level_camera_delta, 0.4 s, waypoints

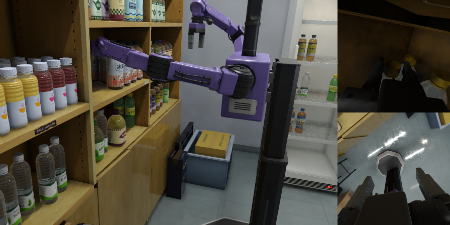R 156 121 1595, 0 100 0, 61 0 79, 94. L -468 115 1140, -90 1 -43, -43 0 90, 43. Base. Camera 1383, 1 31 95, 100 -4 0

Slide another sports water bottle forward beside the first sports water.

R500500500 L493500496499500500460
